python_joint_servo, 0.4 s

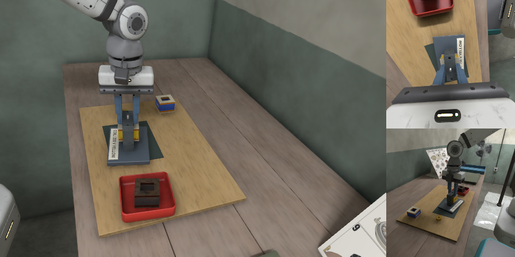R joints -35 11 113 0 56 -56, 422 255 937, 0 0 -100, -100 -2 0, 25. Torso joints 378. Camera 438 -328 1305, 20 81 -56, 98 -17 10
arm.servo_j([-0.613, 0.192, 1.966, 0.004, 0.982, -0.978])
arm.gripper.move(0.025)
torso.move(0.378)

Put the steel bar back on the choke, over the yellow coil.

arm.servo_j([-0.613, 0.194, 1.967, 0.004, 0.979, -0.977])
arm.gripper.move(0.036)
